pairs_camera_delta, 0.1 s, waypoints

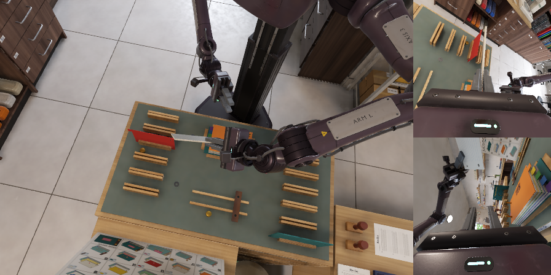R 80 -111 990, 31 79 -54, -14 59 79, 26. L 10 13 814, -67 -18 72, 13 -98 -12, 3. Base. Camera 988, 6 -40 -91

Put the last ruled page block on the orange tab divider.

R: position x=-10 y=-3 z=-10 rotation rx=-6.2 ry=-4.9 rz=-4.4 | L: position x=+48 y=-23 z=+27 rotation rx=+13.2 ry=-3.8 rz=-0.6 grip=-3 | base forward=+0 left=+0 turn_left=+0.0
